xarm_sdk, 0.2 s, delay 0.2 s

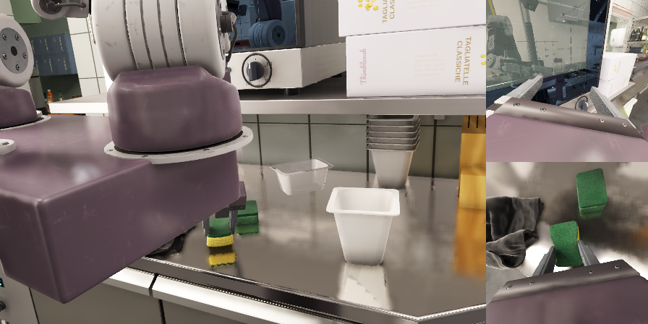R 467 120 41, 31 37 -87, 68 -73 -6, 50. L 481 171 568, 88 -47 -7, -47 -85 -25, 110. Camera -227 -468 469, 78 56 -28, 56 -82 -8
right.set_servo_cartesian([467.2, 119.7, 40.8, -175.8, -28.9, 41.1])
right.set_gripper_position(384)
left.set_servo_cartesian([481.3, 170.9, 567.9, -105.5, -74.7, -102.9])
left.set_gripper_position(850)

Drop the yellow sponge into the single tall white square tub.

right.set_servo_cartesian([483.0, 79.8, 76.7, -175.4, -28.5, 38.6])
right.set_gripper_position(372)
left.set_servo_cartesian([481.4, 170.1, 568.0, -105.4, -74.6, -103.0])
